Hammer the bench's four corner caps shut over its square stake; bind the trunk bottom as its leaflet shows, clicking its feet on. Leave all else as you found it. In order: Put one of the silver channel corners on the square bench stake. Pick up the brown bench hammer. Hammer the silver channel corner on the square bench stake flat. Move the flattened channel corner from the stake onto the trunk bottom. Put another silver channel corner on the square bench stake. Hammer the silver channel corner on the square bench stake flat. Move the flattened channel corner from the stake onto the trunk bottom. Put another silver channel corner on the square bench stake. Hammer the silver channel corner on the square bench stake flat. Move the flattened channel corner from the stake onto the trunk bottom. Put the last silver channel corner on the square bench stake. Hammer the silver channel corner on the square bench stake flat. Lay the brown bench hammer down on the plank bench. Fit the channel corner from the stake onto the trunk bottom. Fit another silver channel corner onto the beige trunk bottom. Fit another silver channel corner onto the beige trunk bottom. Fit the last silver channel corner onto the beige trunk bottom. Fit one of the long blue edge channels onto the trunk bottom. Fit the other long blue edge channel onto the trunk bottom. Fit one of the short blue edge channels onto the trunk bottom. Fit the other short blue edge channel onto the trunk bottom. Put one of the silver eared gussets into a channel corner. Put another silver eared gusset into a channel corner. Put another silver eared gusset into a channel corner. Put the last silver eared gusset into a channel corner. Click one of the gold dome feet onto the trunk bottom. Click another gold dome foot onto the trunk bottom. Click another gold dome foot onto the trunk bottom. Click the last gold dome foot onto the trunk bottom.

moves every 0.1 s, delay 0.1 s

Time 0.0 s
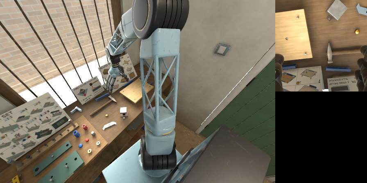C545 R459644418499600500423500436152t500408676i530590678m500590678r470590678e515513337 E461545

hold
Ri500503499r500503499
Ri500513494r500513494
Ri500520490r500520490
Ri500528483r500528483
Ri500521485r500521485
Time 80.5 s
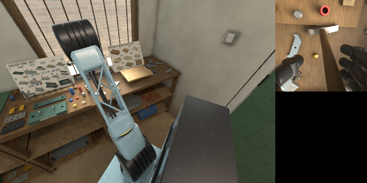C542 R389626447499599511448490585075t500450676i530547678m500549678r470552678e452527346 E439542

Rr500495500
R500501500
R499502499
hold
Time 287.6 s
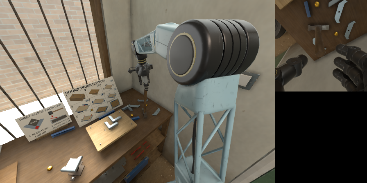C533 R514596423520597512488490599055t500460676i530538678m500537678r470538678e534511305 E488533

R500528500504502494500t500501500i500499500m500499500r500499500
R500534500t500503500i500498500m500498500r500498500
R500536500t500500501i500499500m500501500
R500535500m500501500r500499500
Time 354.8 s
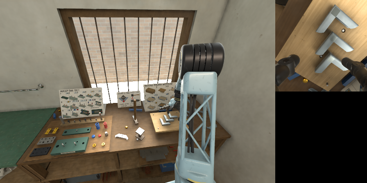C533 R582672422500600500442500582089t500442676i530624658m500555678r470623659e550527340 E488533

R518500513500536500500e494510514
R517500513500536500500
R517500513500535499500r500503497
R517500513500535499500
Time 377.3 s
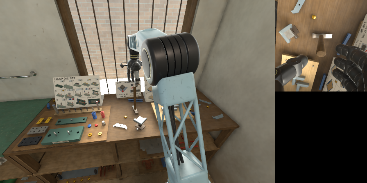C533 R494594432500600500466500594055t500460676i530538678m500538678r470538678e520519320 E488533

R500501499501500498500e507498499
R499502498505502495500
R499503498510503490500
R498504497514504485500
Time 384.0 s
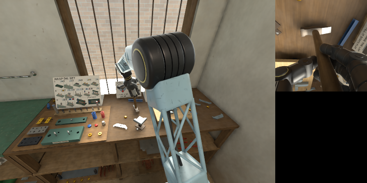C533 R494623432525594523472484595013t500484674i530506677m500520678r470494672e515518314 E488533

hold
Ri500487494m500482493r500499500
R500496500
R500491500
R500485500
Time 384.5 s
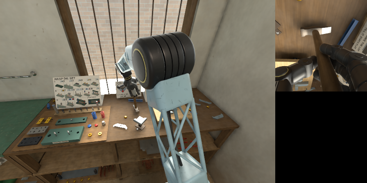C533 R494623432525594523472485595013t500484674i530506677m500519678r470494672e515518314 E488533

R500482499
R500479500
R500473500
R500467499
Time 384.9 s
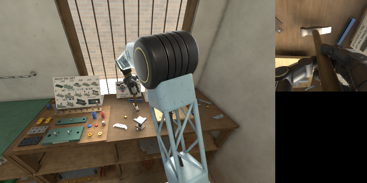C533 R494617432525594523472484595013t500484674i530505677m500519678r470493672e516517313 E488533

R500464499
R500463500
R500463501
R500464500
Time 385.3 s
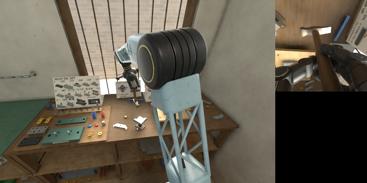C533 R494603432525594523472484595013t500484674i530505677m500519678r470493672e519516310 E488533

R500470499
R500478500
R500488500
hold
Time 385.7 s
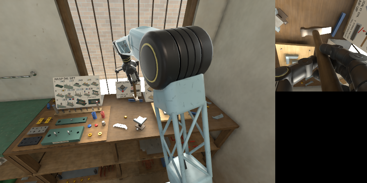C533 R494591432525594523472484595012t500484674i530505677m500519678r470493672e520515309 E488533

hold
hold
hold
B498500500
Rt500519492m500481492 B491500500
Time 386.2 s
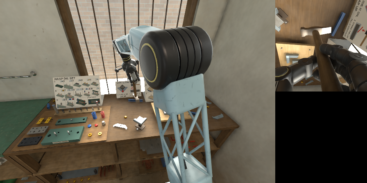C533 R494591432525594523472485595012t500484674i530505677m500519678r470493672e520515309 E488533

B482500501
B472500502
Ri500485493m500480492r500499500 B464500502
Rt500518492i500493497m500478491 B456500502
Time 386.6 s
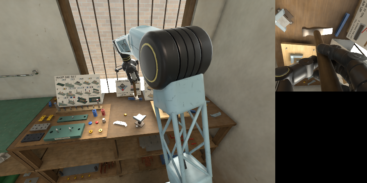C533 R494591432525594523472485595010t500486674i530498674m500519678r470493672e519515311 E488534

B449500503
Rt500518491i500497499m500478491r500499500 B442500504
B437500504
B433500504
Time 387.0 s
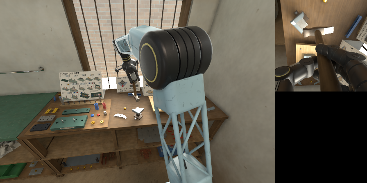C533 R494591432525594523472485595009t500486674i530497673m500519678r470492672e520515309 E488533

B429500504
B426500505
Ri500498500 B425499505
B426499505
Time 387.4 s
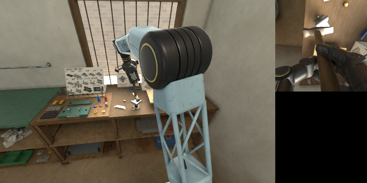C533 R494591432525594523472485595009t500486674i530497673m500518678r470492672e520515309 E488533

B427500503
B430500502
B433500504
Rt500519491m500477490r500499500 B438500504
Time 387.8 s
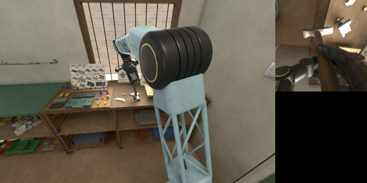C533 R494591432525594523472485595009t500486674i530497674m500518678r470492672e520515309 E488533

B443500503
B449500503
B457500503
B465500503
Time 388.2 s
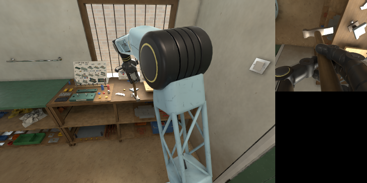C533 R494591432525594523472485595009t500486674i530497674m500518678r470491672e519515312 E488533

Ri500499501m500476490 B474500502
B482500501
hold
hold
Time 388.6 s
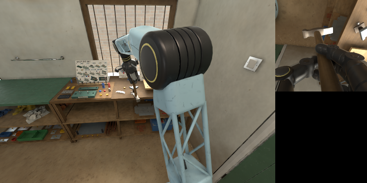C533 R494591432525594523472485595009t500486674i530497675m500518678r470491672e520515309 E488533

hold
hold
hold
hold
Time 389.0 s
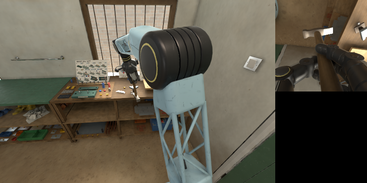C533 R494591432525594523472485595009t500486674i530497675m500518678r470491672e520515309 E488533

R495498507503498502500i500501501m500476489
R490497516507496504500
R483497525510494505500
R478497531513492507500
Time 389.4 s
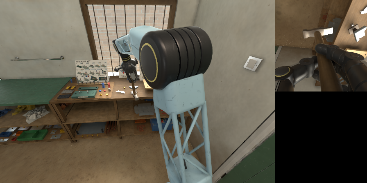C533 R491591436521593529469478593009t500486674i530497675m500518678r470491672e520515309 E488533

R472495538516489508500
R469493542520488510500
R466492543521490511500
R466492540521492512500
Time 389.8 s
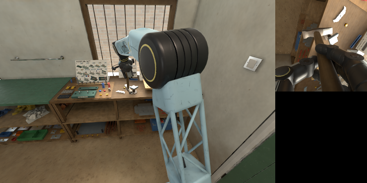C533 R477589455503585553461452579009t500486674i530497675m500518678r470491672e519516312 E488533

R470491534520494512500
R476492527517495512500i500502501m500475488
R482493518513497510500
R487494513510498507500
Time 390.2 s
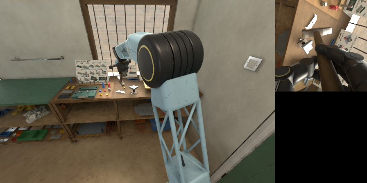C533 R467587466488573568464433565008t500486674i530496674m500518678r470491672e519517314 E488533

R492495506507499504500
Ri500503502
hold
hold
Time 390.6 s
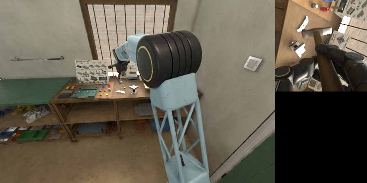C533 R464586469485568572466428561008t500486674i530496674m500518678r470491672e518517314 E488533

R500498500503500502500
hold
hold
R499498500503500502500i500504503
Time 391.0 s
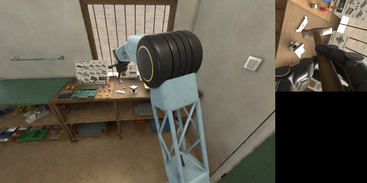C533 R464586469484567573467427560008t500486674i530496674m500518678r470491672e518517314 E488533

R498499503504499503500
R495501505505499504500
R494502508506499505500
R490502509507499506500
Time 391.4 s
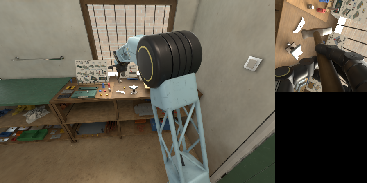C533 R462586470482564575469424557008t500486674i530496675m500518678r470491672e518517314 E488533

R490502511509498507500i500505502m500474487
R489502512510498508500
R489502512511498509500
R489501512512498510500
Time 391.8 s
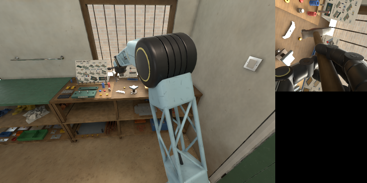C533 R457588476474553581476415547008t500486674i530496674m500518678r470491672e517519317 E488533

R491501511512498510500
R492500511512499510500i500506503
R493500509512499510500
R493498508512499510500
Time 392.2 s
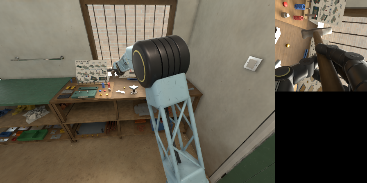C533 R453588481467538586486407535008t500486674i530496674m500517678r470491672e514521320 E488533

R496497506512499509500e497504507
R497497505512499509500e498504508
R498498504511499508500e497504507
R498497502510499508500i500507504
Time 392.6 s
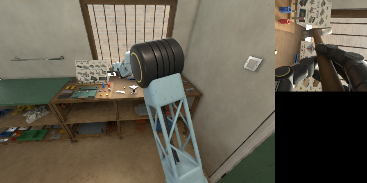C533 R451588483463524590495403524008t500486674i530496674m500517678r470491672e513522322 E488533

R499496501509500507500
R501497501507500506500
R500498500505500504500
R500498500504500503500
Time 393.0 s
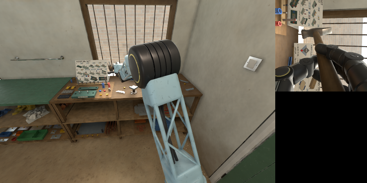C533 R451587484461514591501401516008t500486674i530496675m500517678r470491672e512523324 E488533

hold
hold
R508503502506500505500
R517508503509501508500i500508504m500474486
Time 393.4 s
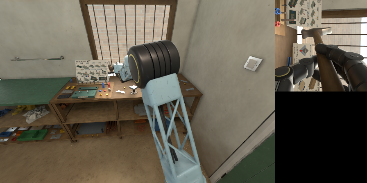C533 R452587484461511591503401513008t500486674i530496675m500517678r470491672e512524325 E488533

R529518505511502510500
R536523503513503511500
R543530499514504511500i500509505m500476488
R548536494514505511500
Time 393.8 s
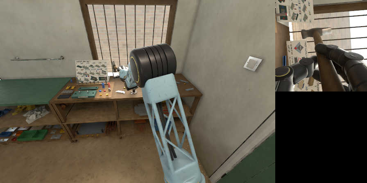C533 R463594485463496593514401502008t500486674i530496675m500517678r470491672e512527330 E488533

R552541487513506510500
R556545481512507509500e494523529
R554545476511508507500e493524529
R550543474509508506500
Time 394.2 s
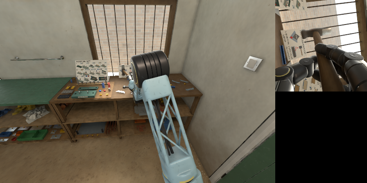C533 R485611479472480594525404487008t500486675i530496675m500517678r470491672e511534341 E488533

R542536475508507505500
R534530478506506504500
R525521483505504503500
R517515488504503502500
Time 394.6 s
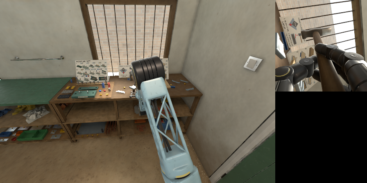C533 R503627469482473595527406479008t500486675i530496675m500517678r470491672e511542351 E488533

R509507494504502502500i500511505
hold
hold
R500498500
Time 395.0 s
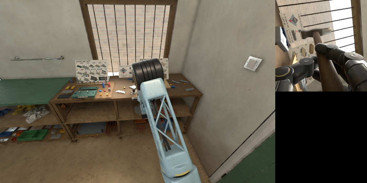C533 R505629467484472595527407477008t500486675i530496675m500517678r470491672e511544352 E488533

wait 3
R499498499
hold
R500498500504500501500
hold
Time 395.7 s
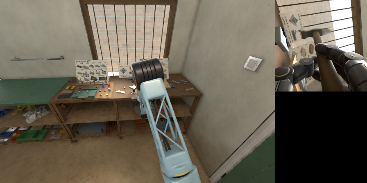C533 R505629467484472595527406477008t500486675i530496675m500517678r470491672e511544352 E488533

hold
R501487495507500502500
R503475491511500503500
R506460487516500504500i500512506
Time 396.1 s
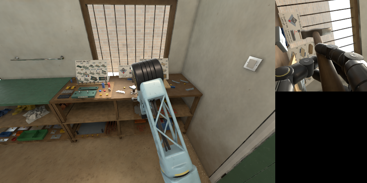C533 R505628466484470594527407475008t500486675i530496675m500517678r470491672e511544352 E488533

R508451484520501504500
R510442481523501504500
R510437479525501504500
R510440481524501505500
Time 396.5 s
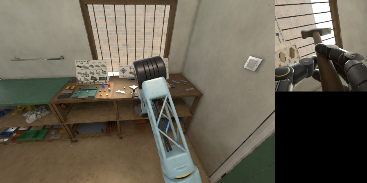C533 R508609460486450585530416456008t500486675i530496675m500517678r470491672e513540349 E488533

R508449484522501504500
R506462488517501503500
R504476492512500502500
R498500500505499501500e495505506
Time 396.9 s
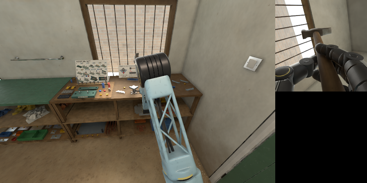C533 R512588452489429570533431436008t500486674i530496675m500517678r470491672e515537346 E488533

R493530510497498499500
R489581529482499496500m500474487
R489624543467499494500
R491652538458500492500e485541535
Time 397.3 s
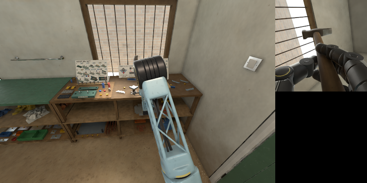C533 R509608459485441579531421447008t500486674i530497675m500518678r470491672e511547357 E488533

R494652524458500491500m500476488e485539530
R495563521483500496500e493517513
R494450528513500504500t500520489i500494496m500483495e503490495
R494416514518500505500e505469479
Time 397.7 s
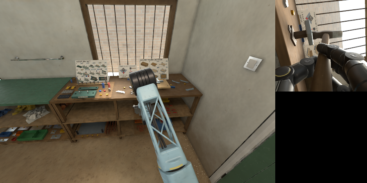C533 R506652470481478596523404482008t500488674i530499677m500519677r470491672e507559364 E488533

R497450491505500502500
R497488477496499499500
R498496478494499499500
R499495485497500500500
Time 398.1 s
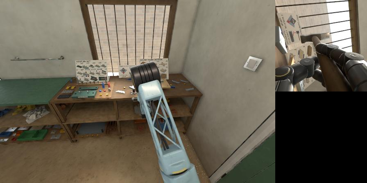C533 R504631469481471594525406476007t500487673i530497675m500518678r470491672e510545354 E488533

hold
hold
hold
hold
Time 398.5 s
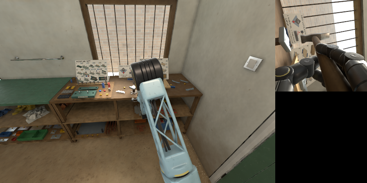C533 R504630466481475595524405479007t500487673i530497675m500518678r470491672e510543352 E488533

R500498500
R500494499505500501500
R501485495508500501500t500519491i500494496m500483494
R502474491513501502500
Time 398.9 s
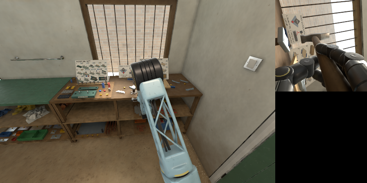C533 R504628466481472594524406477007t500487673i530497675m500518678r470491672e510543351 E488533

R503462487517501503500
R504453484521501504500
R505443481525501504500
R505441480526501504500
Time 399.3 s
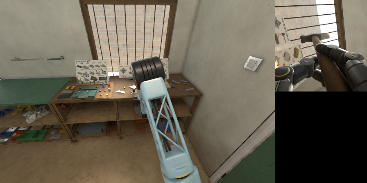C533 R506613460484454587526413459007t500487673i530497675m500518678r470491672e511541350 E488533

R504447482524501504500
R503457486521501503500
R502468490516501502500
R501484495511501501500
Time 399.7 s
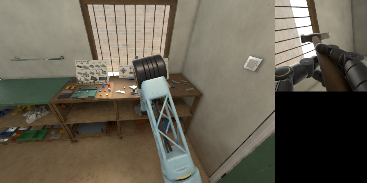C533 R507593453487432572528428437007t500487673i530497675m500518678r470491672e512539347 E488533

R497508500505500500500e492509509
R493544511494498498500m500482493e488520519
R489592527479498496500e484533530
R490632535467499493500e485542537
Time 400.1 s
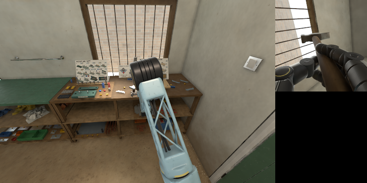C533 R505602455484435574527425440007t500487673i530497675m500518678r470491672e509542351 E488533

R492655529461500491500e486547537
R495615520471500494500e490534525
R495506524499500500500e498505505
R493429525516499504500t500517492i500499499m500480492e504478487
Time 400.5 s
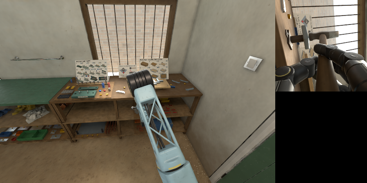C533 R502653467480473594519405477006t500489673i530493672m500518678r470491672e504561365 E488533

R499432505511499503500t500515492i500501501m500479491
R504468483501500501500t500520490i500507504m500483493
R506492478495500499500
R504492482496500500500
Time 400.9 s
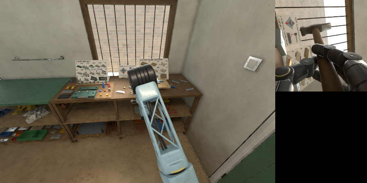C533 R502632467480465591521407469005t500487674i530490670m500516678r470491672e506552358 E488533

R503494490
Ri500508505
hold
hold
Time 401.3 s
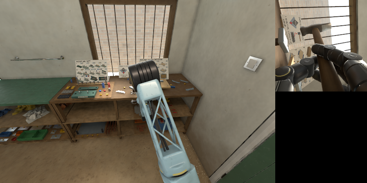C533 R503631464479469593520406473005t500487674i530490670m500516678r470491672e507546353 E488533

R502489498506500503500
R505480495508500504500i500510506m500482492
R508468492512500505500
R510461490514500506500
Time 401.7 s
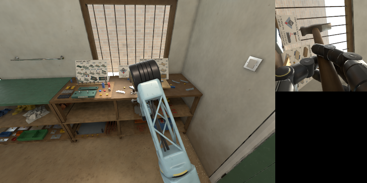C533 R504624462480463591522408467005t500487674i530490671m500516678r470491672e509544352 E488533

R513452488517500508500
R515445486519500509500i500511506
R515443486520500510500
R513445487520500509500t500520489i500512507
